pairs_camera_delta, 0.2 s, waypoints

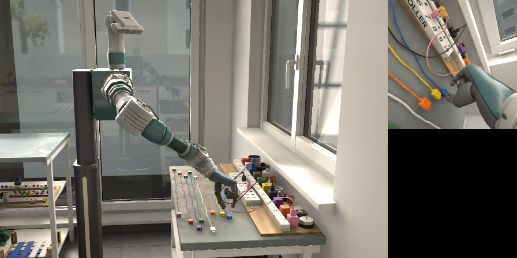R 131 289 1519, 11 98 -17, 98 -8 19, 11, tips 15 29 125, 15 65 125, 6 43 74, -10 40 66, -21 39 60. Base. Camera 1434, 1 -98 -20

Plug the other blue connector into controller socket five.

position x=+2 y=+9 z=-12 rotation rx=+0.0 ry=+0.5 rz=+0.2 grip=+1 thumb thumb_x=+0 thumb_y=+0 thumb_z=+0 index index_x=+0 index_y=+0 index_z=+0 middle middle_x=+0 middle_y=+0 middle_z=+0 ring ring_x=+0 ring_y=+0 ring_z=+0 little little_x=+0 little_y=+0 little_z=+0 | base forward=+0 left=+0 turn_left=+0.0
